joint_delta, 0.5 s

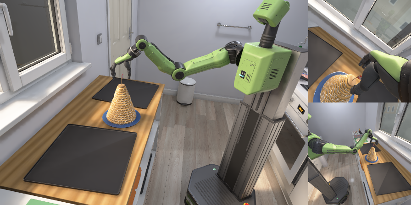R joints 61 19 71 -97 17, 690 -357 286, 2 1 -100, 86 -51 1, 73, tips 15 3 125, 21 90 125, 3 90 126, -13 91 121. Torso joints 740. Base. Camera 1024 713 758, -40 -77 -49, -90 42 7

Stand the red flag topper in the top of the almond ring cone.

R548555569406438499t500500500i500500500m500500500r500500500 B500500500
